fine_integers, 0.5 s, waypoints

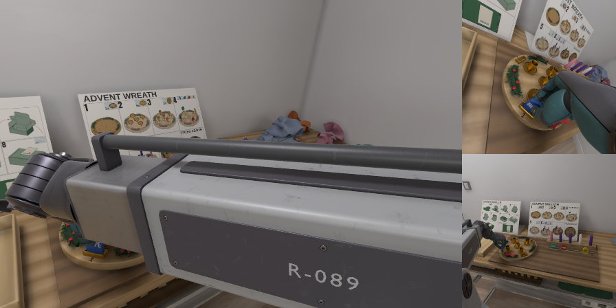R 602 262 81, 1 0 -100, 84 -54 0, 4, tips 15 39 122, 23 60 122, 6 56 123, -8 28 64, -17 31 56. Base. Camera 126 280 493, 73 -53 -43, -54 -84 10
60194,26195,8143,27515,15132,111,384,1540,3916,12162,2307,5955,12200,621,5645,12285,-756,2847,6369,-1685,3072,5600,0,0,0

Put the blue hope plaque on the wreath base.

60194,26195,7343,27599,15005,112,0,1397,4863,11779,2321,5619,12139,554,4882,11953,-791,2786,6343,-1638,3069,5657,-11,20,0
